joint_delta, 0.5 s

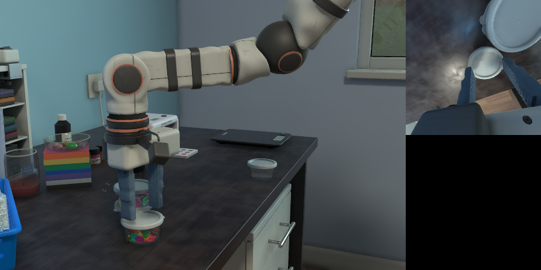R joints 14 35 69 -147 86 -132, 413 -332 807, 0 0 -100, -87 -50 0, 52. Torso joints 840. Camera 592 328 1074, -41 -89 -21, -91 42 0

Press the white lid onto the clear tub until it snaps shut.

R451539539546491512451
